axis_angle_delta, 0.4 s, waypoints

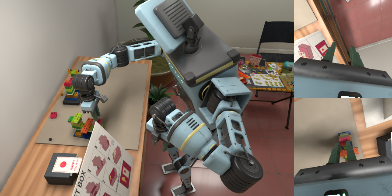R 563 24 163, -12 7 -99, 48 88 0, 18. L 340 301 203, 0 0 -100, -56 83 0, 40. Base. Camera 564 789 963, -23 -69 -68, -95 31 1

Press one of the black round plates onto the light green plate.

right position: -0.7 -7.8 1.4; rotation: -0.03 -0.07 1.00 16.3; gripper: 1.3
left position: 0.0 0.0 0.0; gripper: 3.9
base: 0.0 0.0 0.0
